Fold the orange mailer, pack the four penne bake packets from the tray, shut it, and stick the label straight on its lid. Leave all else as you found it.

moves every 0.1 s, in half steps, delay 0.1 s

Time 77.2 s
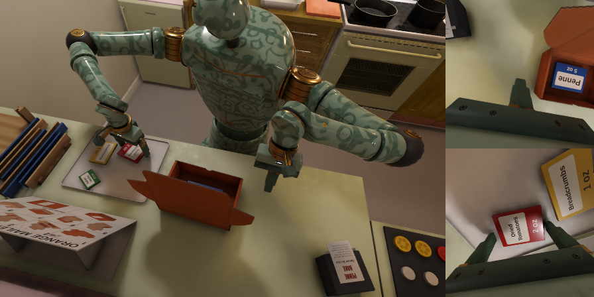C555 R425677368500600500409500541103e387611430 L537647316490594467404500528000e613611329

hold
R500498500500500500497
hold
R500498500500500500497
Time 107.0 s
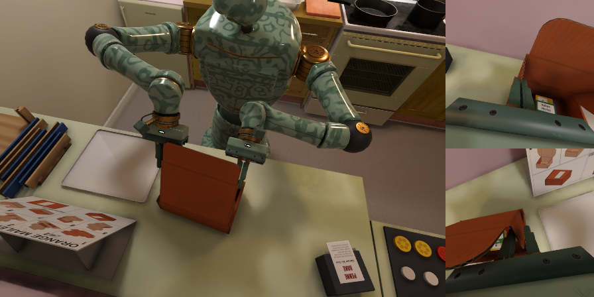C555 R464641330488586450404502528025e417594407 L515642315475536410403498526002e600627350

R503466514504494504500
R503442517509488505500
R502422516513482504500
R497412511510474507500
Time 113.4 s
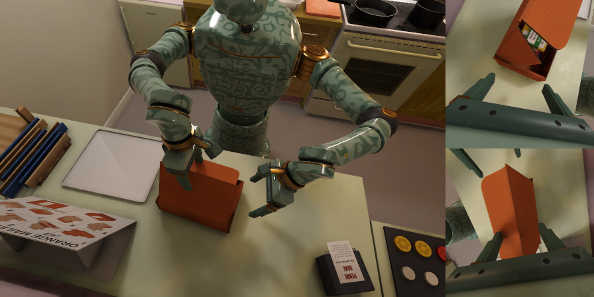C555 R487632320512599492473496404074e451601387 L527652313450586501514507599099e614617354

R506518511500506500500 L479526499505526486500
R509530520500506500500 L472532498504518490500
R510534524 L466534501501508496500
R509534522500502500500 L472536503e476510493
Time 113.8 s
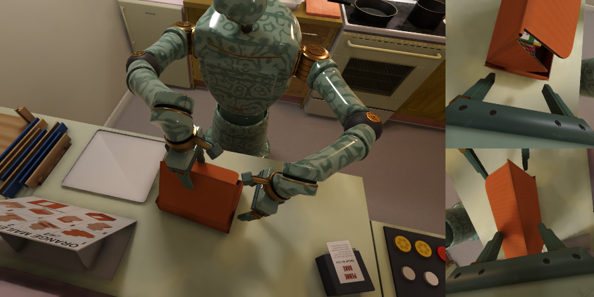C555 R488635322513599492470496405074e448602387 L522658312459590512530501595099e602618350

R506534520 L483538503
R505534518506502500486 L496530502
R506544517515500495500 L499526501
R507556515511500497490
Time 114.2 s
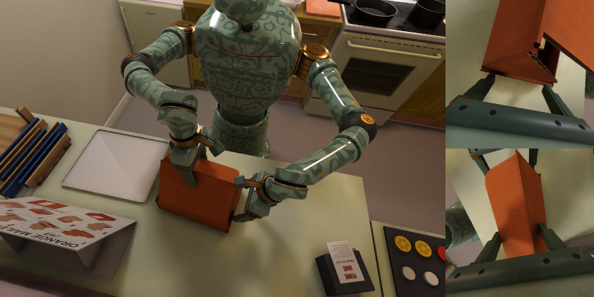C555 R489638326512599491469495405077e443605388 L519662313458590513530500595098e598620349

R507568515496500502490
R504568510490502504490
R502560507497502500490
R500548503507502498490e492518500
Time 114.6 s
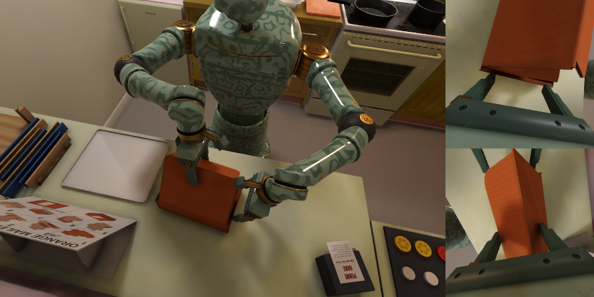C555 R490643328507597476470479407077e437608390 L519662313458590514530500595098e598620349

R500540500e503510497 L499524499496500496500
hold
hold
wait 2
R501518501510500496500
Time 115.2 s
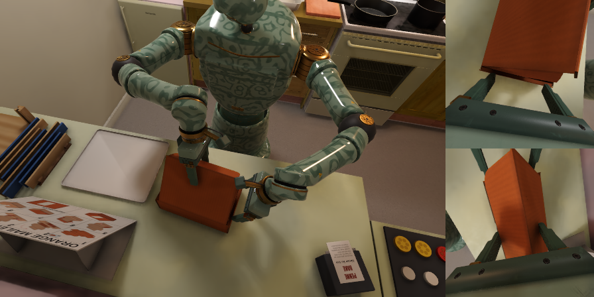C555 R490645328506596473470475408076e435609391 L519662313458590514530500595098e598620349

R500506503501498499510
R502502504503498500504
hold
hold
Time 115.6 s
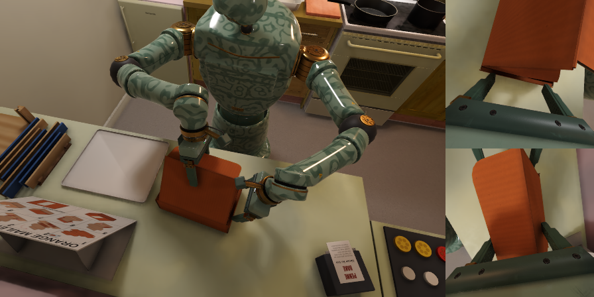C555 R490645328505595469471472408084e433609391 L519662313458590514531499595098e598620349

R501504501506502497500
R497510494506506497494
R495518487506510497500
R493530482508510497500
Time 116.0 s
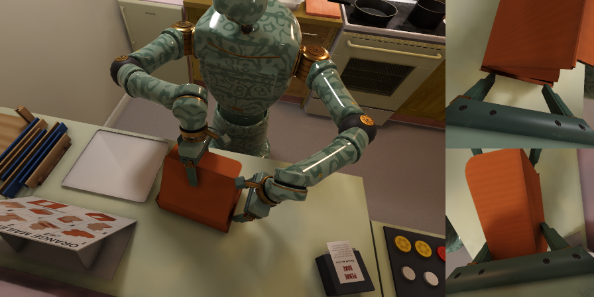C555 R490644327505595470471472408082e434609391 L519662313458590514531499595098e598620349

R490540479514508497493
R490548476518506495500
R491554478521504495500
R495550487
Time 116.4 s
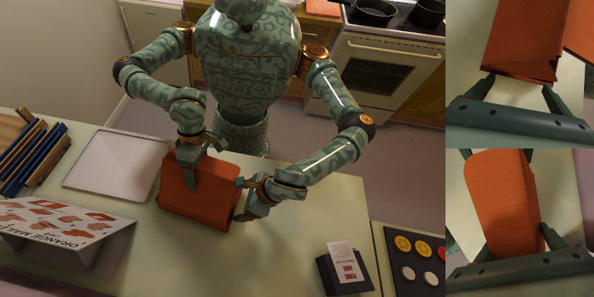C555 R488645324505595469468472409081e435610391 L519662313458590514530499595098e598620349

hold
hold
R501532501
R501530501515502495528
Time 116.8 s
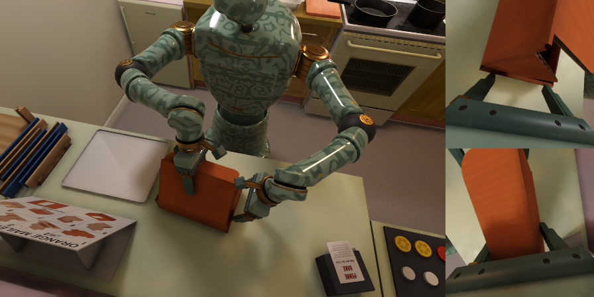C555 R488647322505596471468474409080e436611390 L519662313458590514530499595098e598620349

R501518501508500497500
R500496500500500500500
R499470501497500500500
R500458503
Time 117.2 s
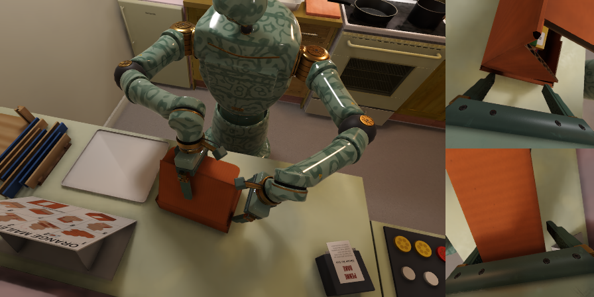C555 R488647322505595470469473409108e436612390 L519662313458590514530499595099e598620349

R502448504504500498500
R504434504506502497500
R503428503506502497500
R500426503
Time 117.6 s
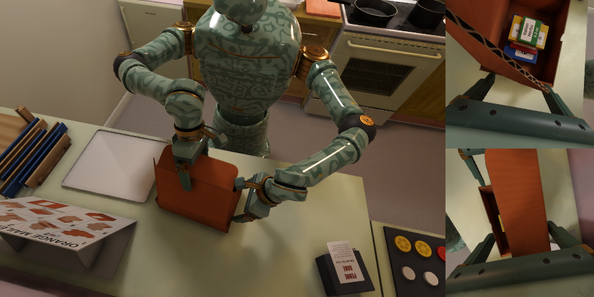C555 R488633323506596473468476408108e439602391 L519662313458590514530499595099e598620349

R500428500504500498500
R500432500504502498500
R500446500
R500462500
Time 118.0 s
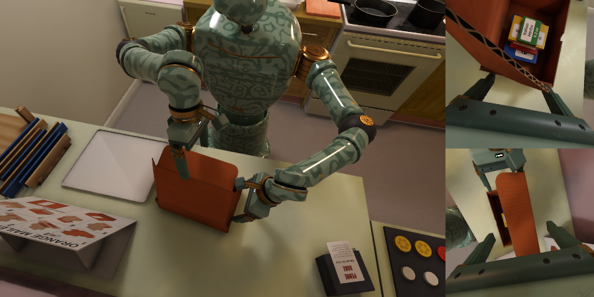C555 R488620324506597475467478408108e443595391 L519662313458590514530499595099e598620349

R500482497
hold
R497502497503500500500
hold
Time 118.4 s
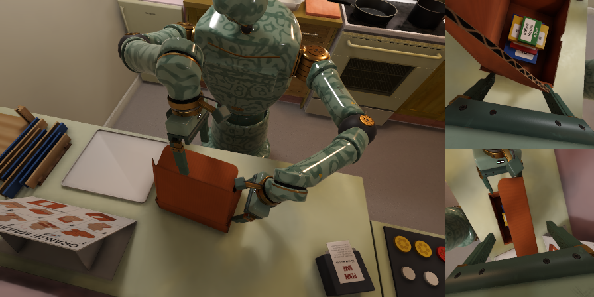C555 R488616324506597476466479408108e445592392 L519662313458590514530499595099e598620349

R499502499500500500500
hold
hold
hold
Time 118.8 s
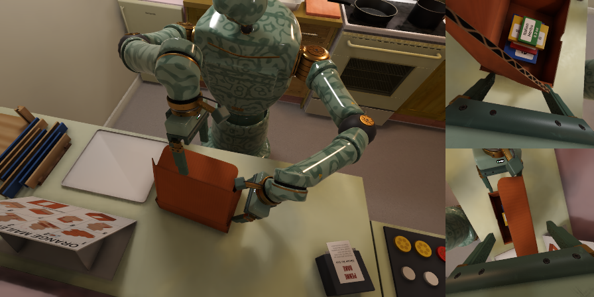C555 R488616324506597476467479408108e445592392 L519662313458590514530499595099e598620349

hold
R500504497
R498506496
hold
R497502497
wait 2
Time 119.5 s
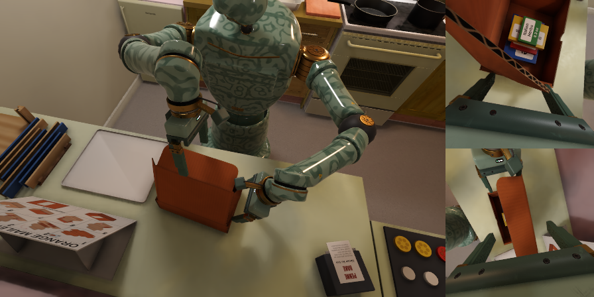C555 R488617324506597476466479408108e445592392 L519662313458590514530499595099e598620349

R497502489500500500460
R494502478501500499460
R491502466501500499460
R488502461501500499482
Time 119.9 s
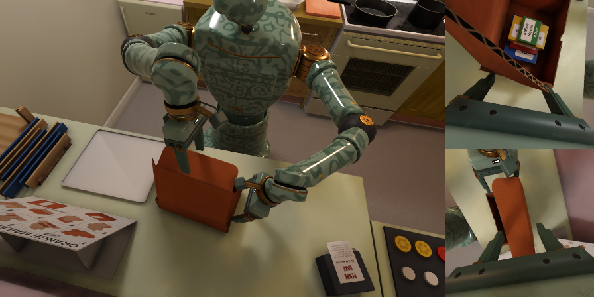C555 R487617321507597476466480408060e447592391 L519662313458590514530499595099e598620349

R489502465
R492504476
R498514496
R505524513501500501500
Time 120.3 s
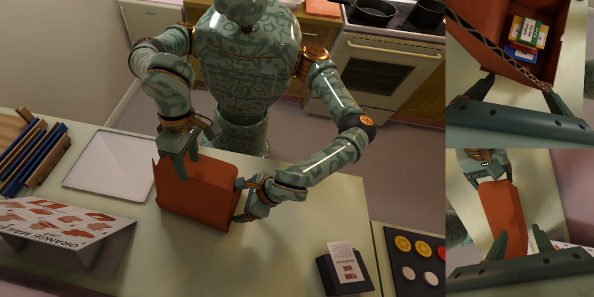C555 R485618315507597477466481408051e454593389 L519662313458590514530499595099e598620349

R509532528
R512534539
R514542546
R515548545 L497522500
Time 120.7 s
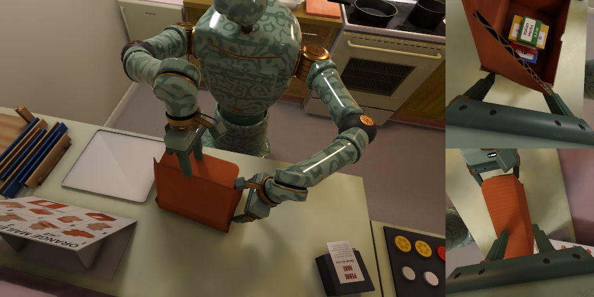C555 R488624322506597477466480408051e446596390 L519662313458590514530499595099e598620349

R514552538
R511552529
R508560521
R507572518
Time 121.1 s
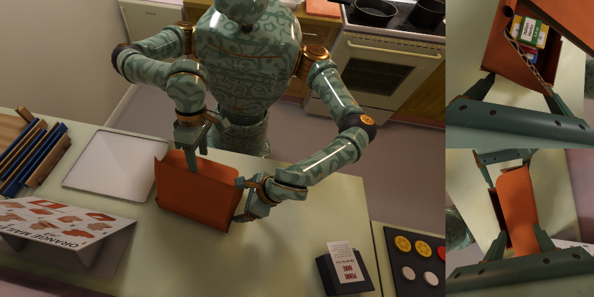C555 R490629328505596472467475409056e438599392 L519662313458590514530500595099e598620349

R506582511
R497502494503500500500 L498504496500500500500
R493486485503500500505
hold
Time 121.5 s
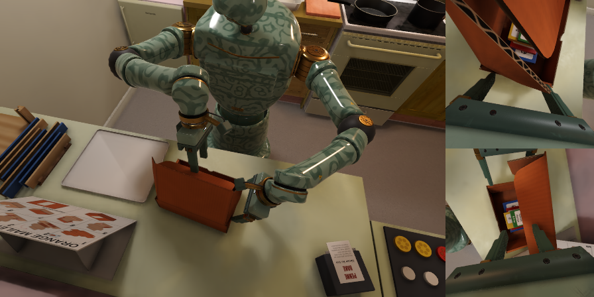C555 R489631328503594467468470410051e435602392 L519662312458589516531498595099e598620349

hold
hold
hold
R497478500501500499492 L515486495499494501500
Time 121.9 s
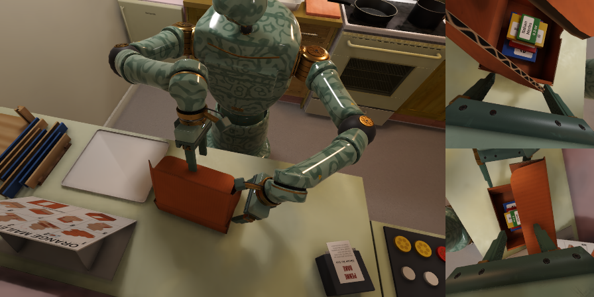C555 R489630328504595470467473410057e436600393 L519662312459590514531499595099e598620349

R490454502 L531472491497490503500
R478440509497504497500 L541462486496482507500
R466444518494510494500 L539464488495478509500
R455466521490520490500 L532472489495472511500
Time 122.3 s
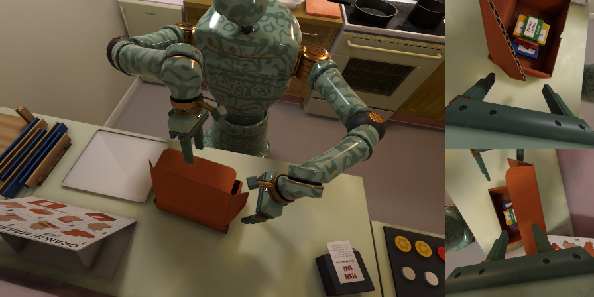C555 R486621329505595469465472411049e435595394 L525657310454589508521502598099e604618351

R452488524487526488500 L524478492495470511500
R450502527484528485500 L520482494495470511500
R447504529484530485500 L520482494495470511460
R444504530484530485500 L520482497495468511460
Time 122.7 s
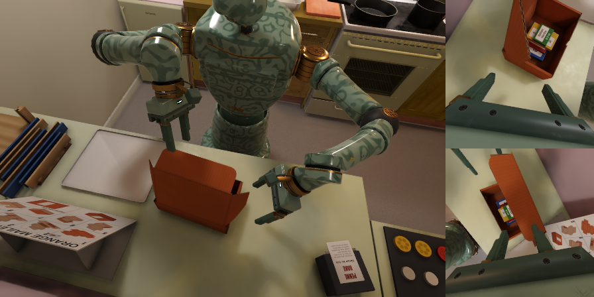C555 R476618334507590458446468422049e423595402 L530652308447584494500507600094e615618354

R447504529486528486500 L518480498493468513471
R448504528486528486500 L516480498493470513500e537492522
R451504525486530486500 L511478500493470513500
R459508519485530483500 L506478503495470511500
